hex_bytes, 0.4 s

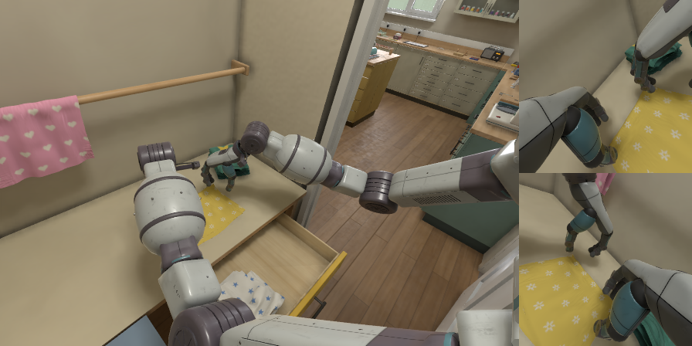R -76 637 729, 2 100 -1, -94 2 34, 57, tips 21 19 153, 30 97 154, 6 96 154. L -236 640 650, 3 100 -7, 37 -7 -93, 57, tips 21 -19 153, 29 -97 154, 6 -97 154. Base. Camera 1526, 7 61 79, 99 -12 0

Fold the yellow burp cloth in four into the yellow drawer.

94A6E580D7B17EA51D85C8008008008008008008008008009097FB7E38767CFAD9868800800800800800800800800800800800800
